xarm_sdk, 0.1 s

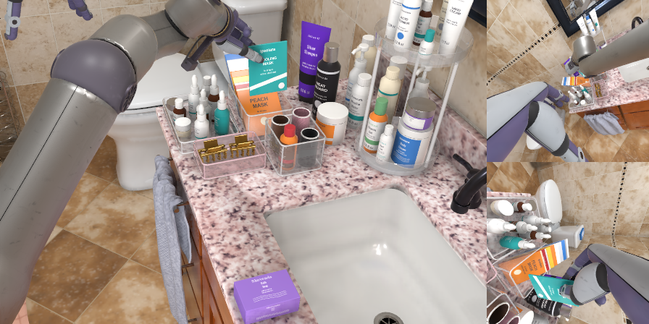R 796 -86 202, 62 -45 -64, 53 84 -9, 0, tips 17 43 137, 23 59 138, 6 59 137, -11 28 71. L 455 89 347, 0 0 -100, -98 18 0, 106, tips 17 12 136, 28 -115 137, 5 -116 138, -18 -116 134. Camera -32 -648 722, 64 45 -62, 59 -81 2
right.set_servo_cartesian([796.3, -86.2, 201.8, -172.3, 49.4, 153.7])
right.set_gripper_position(0)
right.move_thumb(16.9, 43.0, 136.7)
right.move_index(23.0, 58.6, 138.0)
right.move_middle(5.5, 59.2, 137.5)
right.move_ring(-11.0, 28.0, 70.6)
left.set_servo_cartesian([455.1, 89.0, 346.6, -179.9, 0.0, -100.1])
left.set_gripper_position(850)
left.move_thumb(16.5, 12.1, 135.8)
left.move_index(28.4, -114.9, 137.3)
left.move_middle(5.5, -115.6, 137.8)
left.move_ring(-17.6, -116.1, 133.8)

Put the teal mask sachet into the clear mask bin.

right.set_servo_cartesian([809.5, -81.1, 188.7, -180.7, 49.4, 146.3])
right.move_thumb(17.9, 55.0, 132.7)
right.move_index(22.1, 51.9, 135.7)
right.move_middle(5.5, 55.9, 135.6)
right.move_ring(-10.9, 28.1, 70.3)
left.set_servo_cartesian([455.1, 88.9, 346.8, -179.9, -0.1, -100.1])
